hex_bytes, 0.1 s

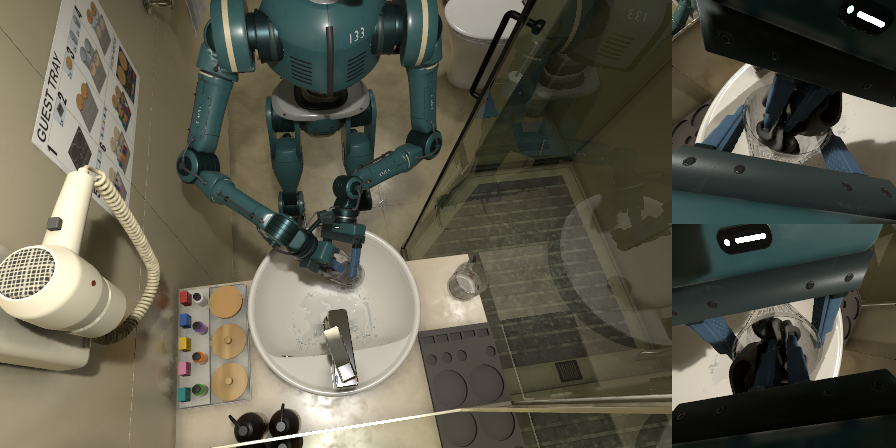R 39 974 323, 63 75 -19, 68 -65 -32, 9. L 40 982 329, -9 49 -87, -73 56 39, 82. Base. Camera 1912, 3 91 42, 100 -3 0

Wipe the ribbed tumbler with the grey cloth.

81682380B77383C5D2FAD800800800800800800571800800800
